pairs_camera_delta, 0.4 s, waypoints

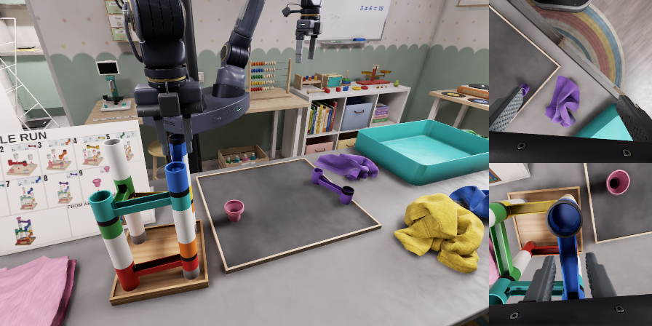R -134 -32 495, 0 87 50, 98 -11 19, 35. L 222 -386 913, -1 87 50, 56 -41 72, 110. Base. Camera 1298, 1 -87 -50

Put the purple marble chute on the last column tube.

R: position x=+64 y=-35 z=+27 rotation rx=+0.3 ry=-2.1 rz=-0.8 grip=+3 | L: position x=+0 y=+0 z=+0 | base forward=+0 left=+0 turn_left=+0.0
